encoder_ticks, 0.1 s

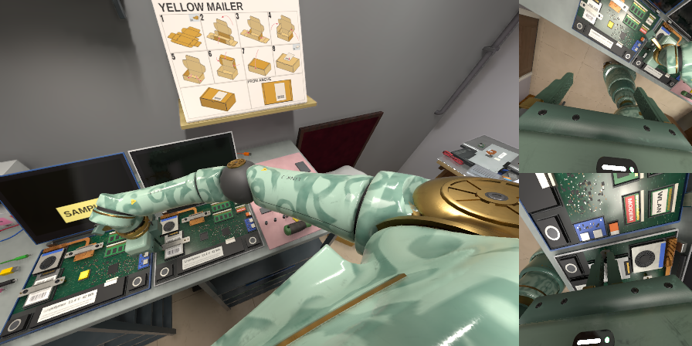R joints 72 -10 -90 54 -140 96 143, 467 87 43, 0 0 -100, 96 -27 0, 8. L joints 133 58 -108 111 155 -120 92, 401 284 379, 0 0 -100, 0 -100 0, 110. Torso joints 399. Base. Head -36 46. Camera 112 -47 587, 56 -41 -72, -59 -81 0
2864,1934,1020,2662,459,3141,3671,8,3558,2703,821,3308,3809,685,3099,110,399,0,0,2048,1639,2571

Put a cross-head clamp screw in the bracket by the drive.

2862,1933,1020,2659,459,3138,3670,0,3558,2702,821,3308,3809,685,3099,110,399,0,0,2048,1641,2571
